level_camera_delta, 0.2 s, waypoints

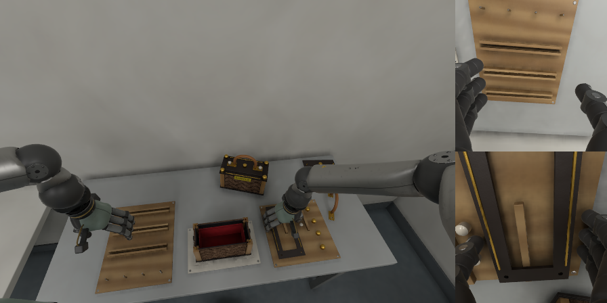R 217 810 343, -1 100 6, -99 0 -14, 111, tips 0 -66 145, 23 64 147, 0 64 147, -23 64 147. L -355 625 235, 0 100 0, -99 0 -13, 105, tips 0 62 145, 23 -61 146, 0 -61 146, -23 -61 147. Base. Camera 828, 0 75 66, 100 0 0

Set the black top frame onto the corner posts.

R500500500500500500487t500509500i500493500m500493500r500493500 L500500500500500500501t500501501i500500500m500500500r500500500 B500500500
